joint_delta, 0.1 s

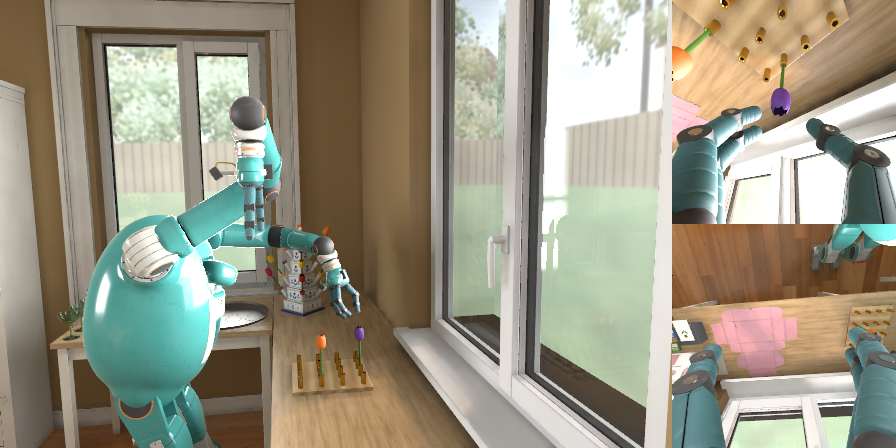R joints 128 9 77 101 54 116 -7, 288 -418 557, 0 0 -100, 0 100 0, 126, tips 0 -75 146, 12 74 147, -12 74 147. L joints 79 47 -67 95 -107 62 112, 556 50 224, 35 -34 -87, 69 72 0, 46, tips 0 32 145, 12 -31 146, -12 -31 146. Torso joints 485. Base. Camera 366 -1341 656, 10 99 -10, 99 -11 -2

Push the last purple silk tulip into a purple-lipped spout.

L493483494483487486488501t500500500i500500500m500500500 B500500500
